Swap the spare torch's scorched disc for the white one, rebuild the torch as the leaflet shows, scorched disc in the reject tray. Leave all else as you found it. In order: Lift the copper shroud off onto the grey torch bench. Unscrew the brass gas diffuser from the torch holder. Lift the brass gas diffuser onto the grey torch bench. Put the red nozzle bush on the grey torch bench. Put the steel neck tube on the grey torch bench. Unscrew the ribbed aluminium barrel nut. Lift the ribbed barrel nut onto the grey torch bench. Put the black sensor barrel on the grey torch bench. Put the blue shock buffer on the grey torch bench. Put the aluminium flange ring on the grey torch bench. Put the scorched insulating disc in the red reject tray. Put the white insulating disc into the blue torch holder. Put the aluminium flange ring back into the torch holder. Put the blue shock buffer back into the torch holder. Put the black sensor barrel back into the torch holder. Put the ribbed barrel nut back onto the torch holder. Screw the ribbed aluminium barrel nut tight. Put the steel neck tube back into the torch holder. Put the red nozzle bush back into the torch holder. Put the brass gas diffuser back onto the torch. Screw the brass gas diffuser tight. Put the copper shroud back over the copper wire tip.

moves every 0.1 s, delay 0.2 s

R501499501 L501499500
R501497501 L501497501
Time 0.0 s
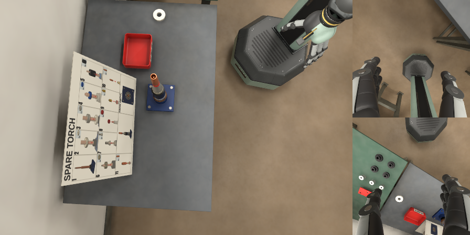C582 R543653411500600499555499416126t500425645i523574647m500574647r477574647e572580480 L607665337501600500445501584126t500576645i523426647m500426647r477426647e674589308

R501492500e499493498 L501492501e498493500
R501485500e499485498 L501485501e498486500
R502479500e499480498 L501479500e499480500
R502475501e501478497 L502475500e499478501
R501473501e501478497 L501473501e499478502
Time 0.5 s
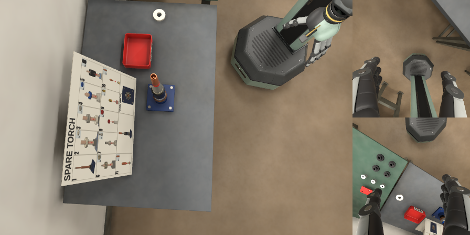C582 R543647411500600499555499416126t500425645i523574647m500574647r477574647e572574480 L607659337501600500445501583126t500576645i523426647m500426647r477426647e674583308

R501476500e500480497 L501477501e498479501
R501480500e499480497 L501480500e498480500
R500479500e499479498 L500479500e498480500
R501479501e499480498 L501479501e498480500
R502479501e499480498 L501479501e499480500
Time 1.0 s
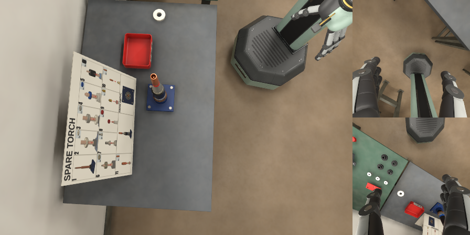C582 R543634411500600499555499416126t500425645i523574647m500574647r477574647e573562479 L607646337501600500445501583126t500576645i523426647m500426647r477426647e674571308

R501478501e499480498 L501478501e499479500
R501479500e499480497 L501479500e498480500
R501481500e499481498 L501481500e498481500
R501485500e497482499 L501485500e498483498
R501493501 L501493501e498491498
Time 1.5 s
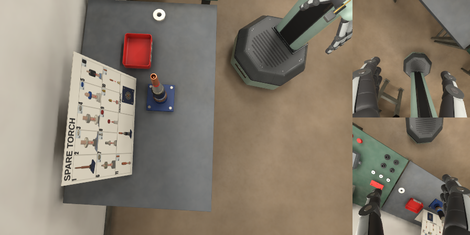C582 R543622411500600499555499416126t500425645i523574647m500574647r477574647e573551479 L607635337501600500445501583126t500576645i523426647m500426647r477426647e674559308

hold
hold
hold
hold
hold
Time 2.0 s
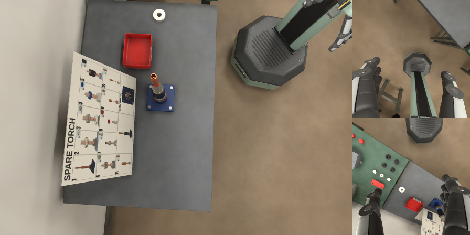C582 R543621411500600499555499416126t500425645i523574647m500574647r477574647e572548480 L607634337501600500445501583126t500576645i523426647m500426647r477426647e674557308

B501502499
B504506497
B509512493
B513518490
B517524487
B521528485
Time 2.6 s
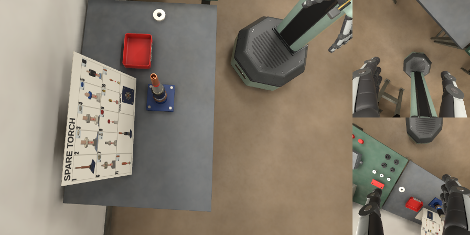C582 R543621409500600499553499415126t500425645i523574647m500574647r477574647e573548476 L605633335501600500446501584126t500576645i523426647m500426647r477426647e671557302

L502499499 B525533482
B528537480
B531542477
B534545475
B536548473
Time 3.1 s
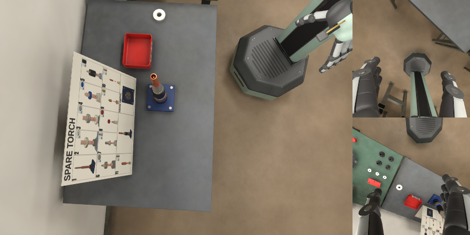C582 R540621396500600499548499412126t500425645i523574647m500574647r477574647e574548460 L597633318501600500452501588126t500576645i523426647m500426647r477426647e660557280

B539552471
R501499499 B541554470
L501500498 B541554470
B542556469
B544557468
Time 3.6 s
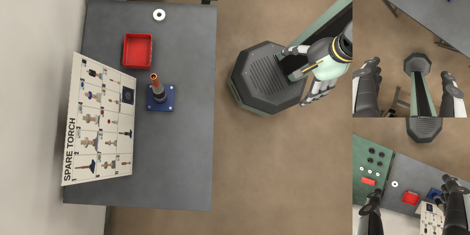C582 R533621376500600499538499407126t500425645i523574647m500574647r477574647e575548436 L582633292501600500462501592126t500576645i523426647m500426647r477426647e640557248

B543556469
B543557468
B541555469
B540553471
B539552472
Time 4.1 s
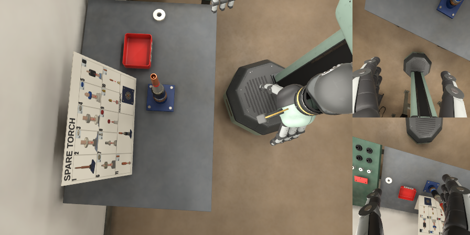C582 R524621356500600499526499404126t500425645i523574647m500574647r477574647e572548410 L561634266501600500473500596126t500576645i523426647m500426647r477426647e614557215

B537549473
B535546474
B531542477
B529538479
B525534481
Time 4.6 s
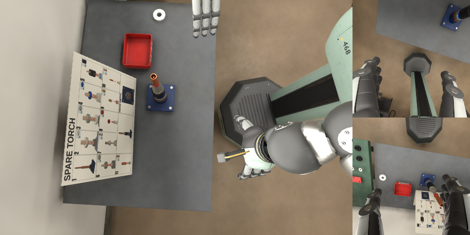C582 R513621339500600499516499401126t500425645i523574647m500574647r477574647e567548389 L542634246501600500483500599126t500576645i523426647m500426647r477426647e589557190

B521529484
B517523487
B514518490
B509513493
B505508496
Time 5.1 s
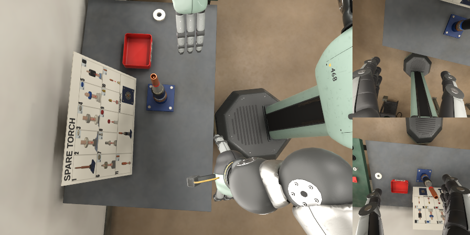C582 R506621329500600500510500400126t500425645i523574647m500574647r477574647e564548377 L529633234501600500490500599126t500576645i523426647m500426647r477426647e574557177

hold
hold
hold
hold
hold
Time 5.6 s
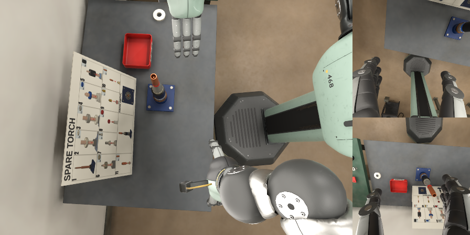C582 R505621328500600499509499400126t500425645i523574647m500574647r477574647e563548375 L527633233501600500491501600126t500576645i523426647m500426647r477426647e572557176

hold
hold
hold
hold
Ri500504499r500504499
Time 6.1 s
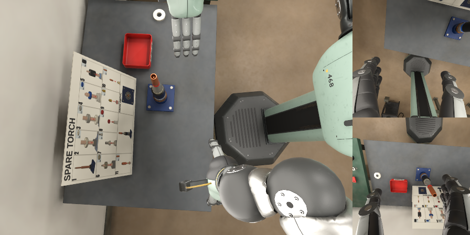C582 R505621328500600499509499400126t500425645i523574647m500574647r477574647e563548375 L527633233501600499491501600126t500576645i523426647m500426647r477426647e572557176

Ri500512494r500512494
Ri500518490r500518490
Ri500518490r500518490
Ri500514491r500514491
Ri500512491r500512491
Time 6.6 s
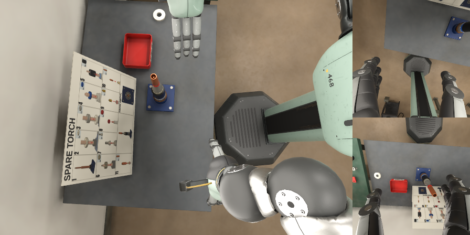C582 R505621328500600499509499400126t500425645i523587640m500574647r477587640e563548375 L527633233501600499491501600126t500576645i523426647m500426647r477426647e572557176

Ri500506495r500506495
Ri500508493r500508493
Rt500501500i500505495m500499500r500505495
R498502497t500505500m500496500e497498493 L504500497
R493506492500501500500t500508500m500492500e496495486 L508500494e507497496
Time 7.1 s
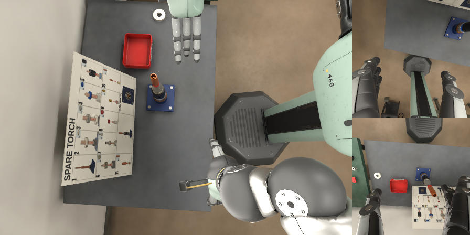C582 R505621328500600499509499400126t500424645i523601630m500573647r477601630e563548375 L527633233501600499491501600126t500576645i523426647m500426647r477426647e572557176

R486512484500503500500t500510500m500490500e492494476 L513499489e514493492
R479517476500504500500t500511500m500490500e483500469 L519499484e521492487
R473521471500504501500t500509500m500490500e474509467 L524499479e527492484
R469525469500505501500t500507499i500504496m500489499r500504496e470515465 L528499476e533491482
R470524470500505501500t500506499m500489499 L531499474e537492481
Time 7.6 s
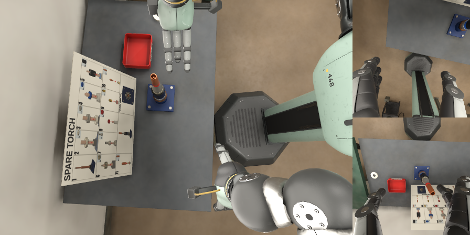C582 R495629318500600500504500400105t500438646i523598633m500560647r477598633e557548362 L535633226501600499491501600126t500576645i523426647m500426647r477426647e582554170

R474521473500504501500t500506500m500489500 L532499474e536497481
R481516479500503501500t500507500m500490500 L532499475e531505479
R489510487t500508500m500489500 L530499476e527511478
R495504495t500509500m500488500 L526500478e523512481
R499501500499501500500t500509500m500488500 L523499482
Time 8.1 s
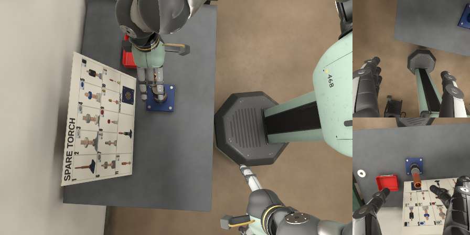C582 R483639305500600501497501400083t500445645i523598633m500545647r477598633e546555346 L550633213500600500491500600126t500576645i523426647m500426647r477426647e602554157

Rt500509500m500488500 L518499487
Rt500509500m500488500 L512499492
Rt500509500m500495500 L506499496
Rt500509500m500495500
R501500501t500510500m500497500
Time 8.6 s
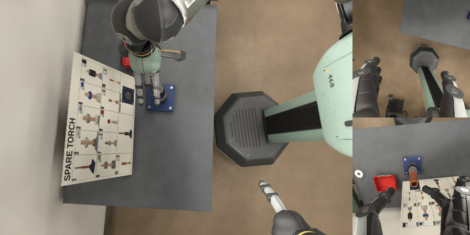C582 R482639305500600500496500400054t500457645i523598633m500528647r477598633e545556346 L560633205501600500491500600126t500576645i523426647m500426647r477426647e610560151

Rt500511500
Rt500506500m500498500
Rt500511497i500503498m500483495r500503498
Rt500502499i500504496m500499500r500504496 L502499502
R502498502t500504500i500504496m500503501r500504496 L502498502
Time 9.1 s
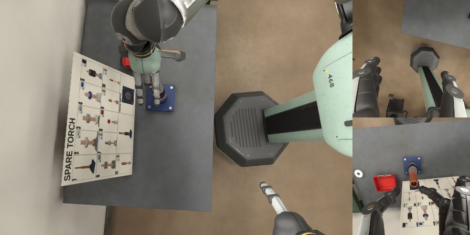C582 R482640304500600500496500400038t500469645i523598633m500524646r477598633e545556346 L560633205501600500491500600126t500576645i523426647m500426647r477426647e610559151

hold
hold
hold
R502503499
R503507497
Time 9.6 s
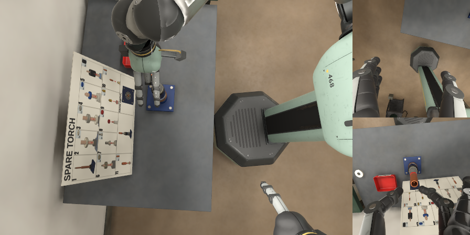C582 R482639305500600500496500400033t500473645i523602629m500524647r477602629e546556346 L560633205501600500491500600126t500576645i523426647m500426647r477426647e610559151

R503509496500501500500
R503510496
R502515498 L502499501
R502520500t500502500m500498500
R501518501t500505500m500494500
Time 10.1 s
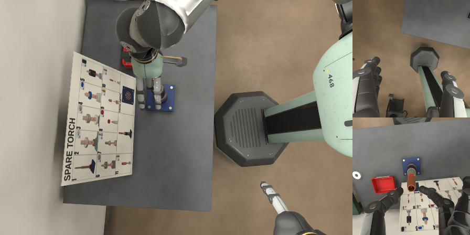C582 R483645302500600500495500400033t500474645i523602629m500524647r477602629e544559347 L560633205501600500491500600126t500576645i523426647m500426647r477426647e610559151

R501512501t500509500m500491500
R501506501t500511500
Rt500505500m500494500
Rt500502499m500495498
Rt500508496i500497503m500485494r500497503
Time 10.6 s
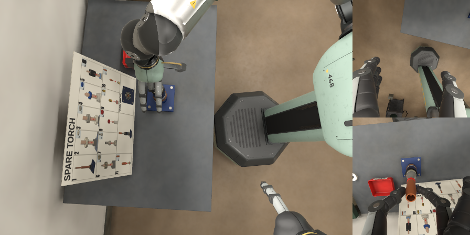C582 R483651303500600500495500400020t500480646i523602629m500518647r477602629e542562348 L560633205501600500491500600126t500576645i523426647m500426647r477426647e610559151

R501500500t500515494i500495504m500476489r500495504
Rt500517493i500494505m500475488r500494505
Rt500518493i500494505r500494505
Rt500513495i500494505m500483493r500494505
Rt500508497i500493505m500489496r500493505
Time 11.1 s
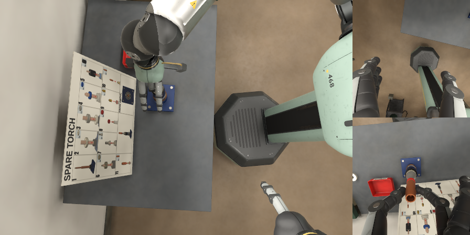C582 R483651302500600500495500400017t500481645i523597634m500516646r477597634e542562348 L560633205501600500491500600126t500576645i523426647m500426647r477426647e610559151

Ri500493504r500493504
Ri500493504m500489496r500493504
Rt500508498i500493504m500490497r500493504
R501498501i500493504r500493504
R501497501t500507498i500493504m500491497r500493504
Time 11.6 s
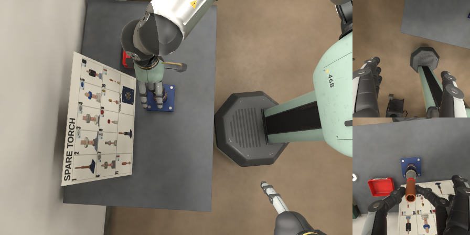C582 R483651302500600500495500400019t500480645i523587640m500516646r477587640e542562348 L560633205501600500491500600126t500576645i523426647m500426647r477426647e610559151

Ri500493503r500493503
R501497500t500508497m500488496
R501496500t500510497m500487495
R501493501t500511496m500485494
R502490501t500506498i500499501m500491497r500499501
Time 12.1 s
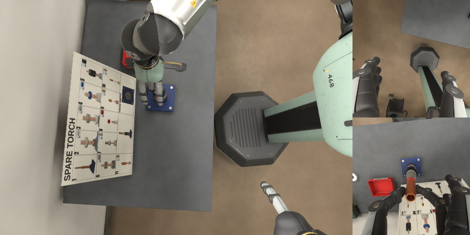C582 R483650302500600500495500400019t500480645i523578645m500516647r477578645e542561348 L560633205501600500491500600126t500576645i523426647m500426647r477426647e610559151

R501480501i500501500r500501500
R501467501
R502458501t500507498m500488496
R503457502t500509497m500487495e514481484
R505469505t500510496m500485494
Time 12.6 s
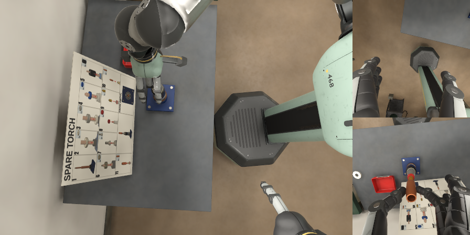C582 R483637302500600500495500400019t500481645i523578645m500517647r477578645e546555345 L560633205501600500491500600126t500576645i523426647m500426647r477426647e610559151

R509488509t500511496i500499500m500483493r500499500
R513510514t500512495m500481492
R517528518t500512495m500480491
R520538521
R521541522
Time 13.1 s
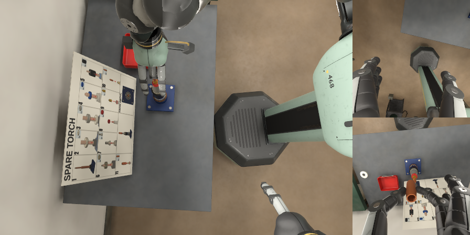C582 R488635308500600500495500400018t500481645i523577645m500516647r477577645e549553352 L560633205501600500491500600126t500576645i523426647m500426647r477426647e610559151

R523544522e498516533
R524544521
R523543521
R523545522500500500500e495530530
R522544522e496531528
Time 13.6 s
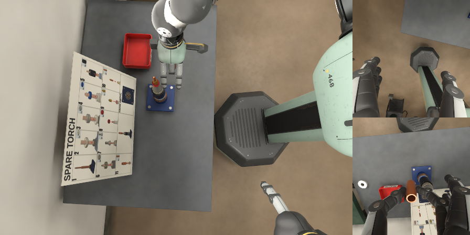C582 R500660319500600500495500400017t500481644i523577645m500516646r477577645e548562371 L560633205501600500491500600126t500576645i523426647m500426647r477426647e610559151

R522544522e498532527
R523544522e499534526
R523543521e501533524
R523544521e502538523
R521543519e503536520
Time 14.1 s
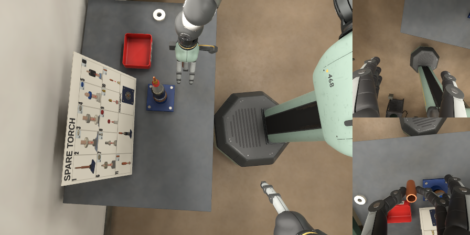C582 R512685331500600500494500400017t500481644i523577645m500516646r477577645e547580387 L560633205501600500491500600126t500576645i523426647m500426647r477426647e610559151

R516541515e502534515
R511537510e500531509
R505525505e499522504 L501500500
R503515501t500509497m500485494e499514502
R501505499500500501500t500503499m500495498
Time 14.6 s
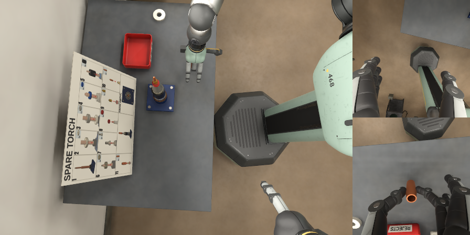C582 R519706338501600500494500400017t500481644i523577645m500516646r477577645e548598394 L560633206501600500491500600126t500576645i523426647m500426647r477426647e610559151

R501500500t500499500m500501500
R501498500
Rt500499500
Rt500499500m500500499
Rt500497500i500502499m500503500r500502499
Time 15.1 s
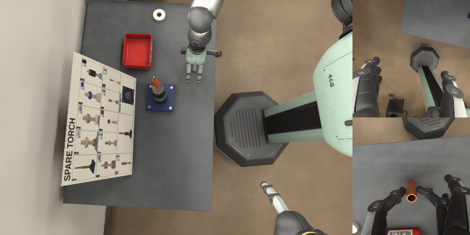C582 R519707338500600500494500400021t500480645i523577645m500518647r477577645e548599394 L560633206501600500491500600126t500576645i523426647m500426647r477426647e610559151

Rt500493500i500509496m500507500r500509496
Ri500516491m500506500r500516491
Rt500496500
Rt500499500i500513491r500513491
Ri500509494r500509494
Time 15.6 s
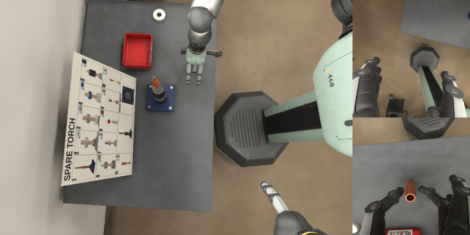C582 R519707338500600500494500400033t500473645i523590638m500524647r477590638e548599394 L560633205501600500491500600126t500576645i523426647m500426647r477426647e610559151

Ri500507495r500507495
Ri500505496r500505496
R500499499i500504497r500504497
hold
R501500500
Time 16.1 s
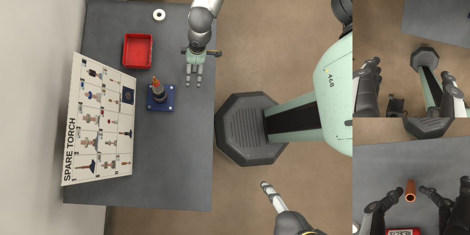C582 R519707338500600500494500400034t500473645i523601630m500525646r477601630e548599394 L560633206501600500491500600126t500576645i523426647m500426647r477426647e610559151

hold
hold
R501492500
R501483500t500502500m500498500
R500471499500504500500m500499500
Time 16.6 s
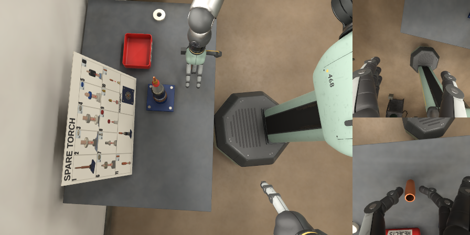C582 R519706338500600500494500400034t500473645i523603629m500525646r477603629e548598394 L560633206501600500491500600126t500576645i523426647m500426647r477426647e610559151

R498462498500508500500t500504499i500499501m500494499r500499501
R497460497500513500500t500501500i500500499m500499500r500500499
R496464496501516500500m500499500
R495466495501518500500t500505499i500499500m500493498r500499500e500479493
R495467494500518500500t500501500i500502498m500499500r500502498e501473491
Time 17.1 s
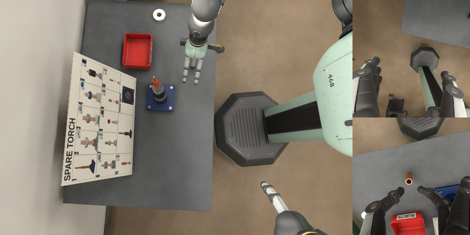C582 R517688336499600500476500403029t500476645i523600631m500522646r477600631e551591396 L560633206501600500491500600126t500576645i523426647m500426647r477426647e610559151

R495466494500519500500t500502500m500498500e502472490
R495467495500519499500t500506499i500502498m500492498r500502498e502473489
R495466495500519500500t500501500i500504496m500499500r500504496e503476491
R495467495500518500500t500499501m500503501e504477490
R495467495500518500500i500504496r500504496e505475489
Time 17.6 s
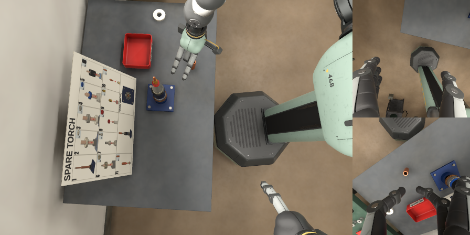C582 R514670333500600500444500417017t500480644i523598634m500515645r477597634e553576391 L560633205501600500491500600126t500576645i523426647m500426647r477426647e610559151

R495466495500518500500e506474487
R496467495500518500500t500499500e506475487
R496468495500518500500e505479487
R493470493500519500500e504478483
R491475491501518500500i500504497r500504497e501481481
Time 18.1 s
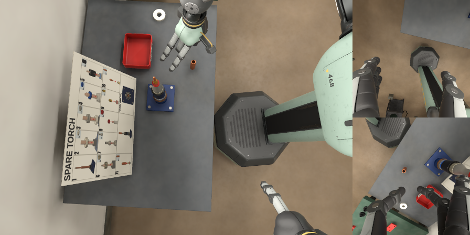C582 R511651330500600500419500442025t500478645i523597634m500520646r477597634e557563386 L560633205501600500491500600126t500576645i523426647m500426647r477426647e610559151

R487480487501518500500e495488479
R484486484500518500500e489495478
R481493481500518500500i500504496r500504496e485499476
R479497478500519500500e483501472
R478500477500518500500i500504497r500504497
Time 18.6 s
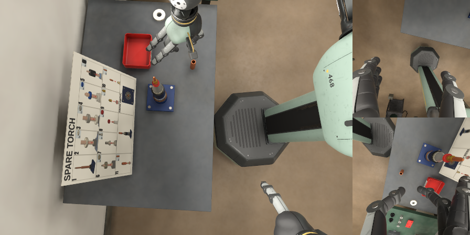C582 R503642322500600500404500474025t500478645i523600632m500520646r477600632e554557374 L560633205501600500491500600126t500576645i523426647m500426647r477426647e610559151

R477499477500518501500
R477499477500518501500
R478500477500518501500i500501499r500501499
R479500479500517501500
R481499481500516501500
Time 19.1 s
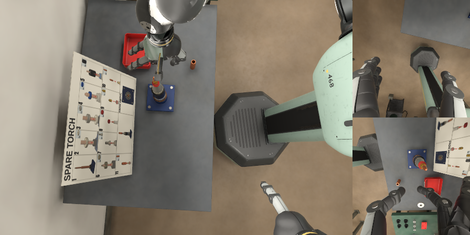C582 R490642309501600501400501508025t500478645i523603629m500520646r477603629e545560357 L560633205501600500491500600126t500576645i523426647m500426647r477426647e610559151

R487499487500511501500
R493500492499506501500
R497500497499503500500
hold
hold
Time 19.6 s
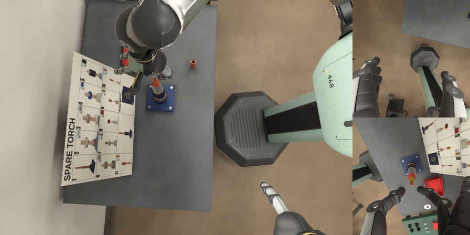C582 R483642302501600500404501527025t500478645i523602629m500520646r477602629e541562347 L560633205501600500491500600126t500576645i523426647m500426647r477426647e610559151

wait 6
R501499502
hold
hold
hold
R501505501
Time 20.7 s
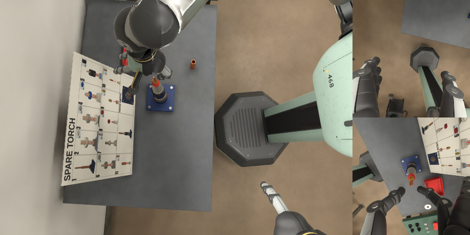C582 R482642303500600500404500527025t500478645i523602629m500520646r477602629e541562348 L560633205501600500491500600126t500576645i523426647m500426647r477426647e610559151

R501513501
R501524502e494510503
R501530502t500502500m500499500
R501525502500500501500t500505500m500495500
R501517501
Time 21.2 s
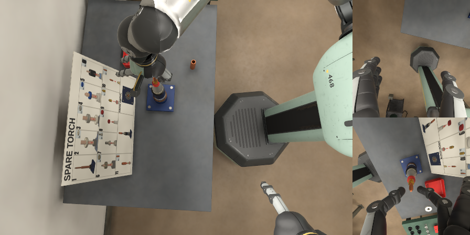C582 R482653303501600500404501527024t500478645i523602629m500520646r477602629e539566349 L560633205501600500491500600126t500576645i523426647m500426647r477426647e610559151

R502508501t500505500m500495500
Rt500505500m500495500
Rt500505500m500495500
Rt500499500m500495500
Rt500505498m500492497
